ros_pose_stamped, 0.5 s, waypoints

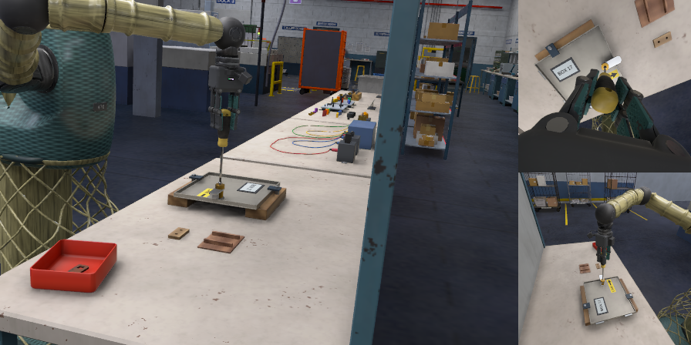R 758 -104 249, 0 0 -100, -51 -86 0, 31. Camera 1506 -1291 466, -45 86 -24, 87 48 7
pose: {position: {x: 0.7581, y: -0.1039, z: 0.2492}, orientation: {x: 0.965, y: -0.262, z: 0.002, w: 0.001}}
gripper: {position: 0.0306}

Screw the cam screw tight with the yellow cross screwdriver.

pose: {position: {x: 0.7578, y: -0.1034, z: 0.2451}, orientation: {x: 0.706, y: -0.708, z: 0.002, w: 0.001}}
gripper: {position: 0.0213}
